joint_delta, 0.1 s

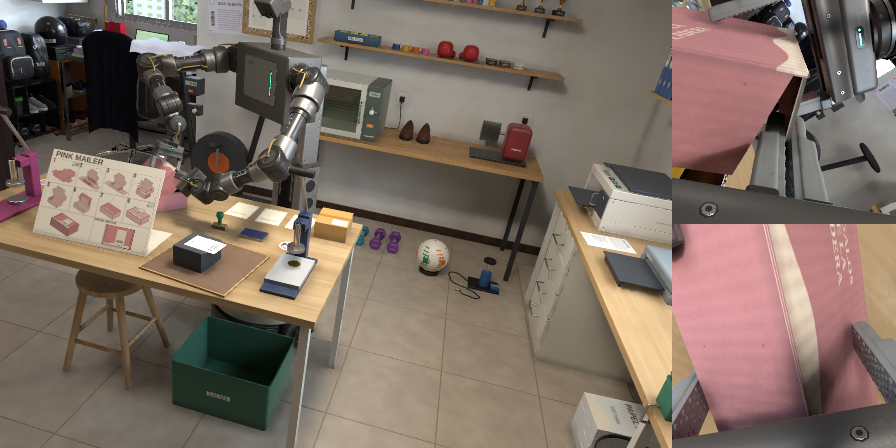R joints 82 22 -115 109 -55 -34 83, 499 -122 120, 33 13 -93, 94 -6 33, 95. L joints 46 25 -91 74 -4 43 -95, 466 -33 138, -8 -100 -1, -75 5 66, 2. Torso joints 825. Base. Camera 1415 1768 914, -66 -63 -42, -73 68 13

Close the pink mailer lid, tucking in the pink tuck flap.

R500501500498501502498499 L502500497501498499498498 B500500500
